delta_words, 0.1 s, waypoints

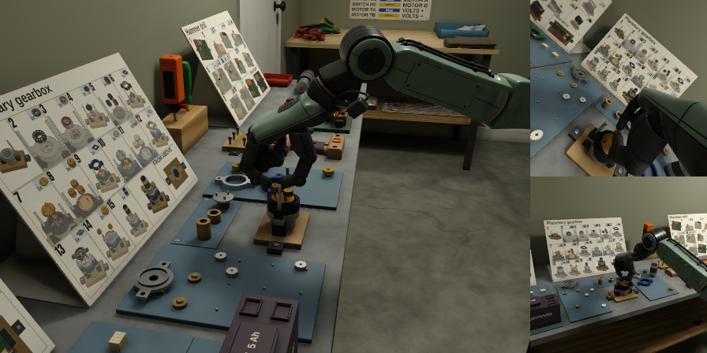R 15 362 747, -6 100 1, -99 -6 10, 2, tips 23 40 129, 25 68 131, 8 54 75, -13 52 67. Camera 437, 0 42 91, 100 0 0

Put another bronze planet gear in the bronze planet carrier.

R left 1 down 1 tipaway 0 close 1t501505498i501495498m500500500r500499500
